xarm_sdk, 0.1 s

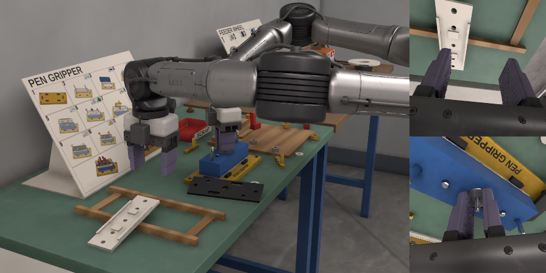R 545 -117 74, 0 0 -100, -45 89 0, 15. L 647 190 135, 0 -1 -100, -95 31 0, 62. Base. Camera 379 1118 518, 16 -93 -32, -99 -17 0
right.set_servo_cartesian([545.1, -116.6, 74.1, 179.7, -0.1, -153.1])
right.set_gripper_position(135)
left.set_servo_cartesian([646.6, 190.1, 134.6, 179.9, -0.4, -108.0])
left.set_gripper_position(560)
base.move(0.0, 0.0, 0.0)

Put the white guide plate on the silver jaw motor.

right.set_servo_cartesian([545.1, -119.7, 100.3, 179.7, -0.1, -153.1])
left.set_servo_cartesian([662.9, 200.7, 112.8, 179.9, -3.2, -108.0])
left.set_gripper_position(587)
base.move(0.0, 0.1, 0.0)
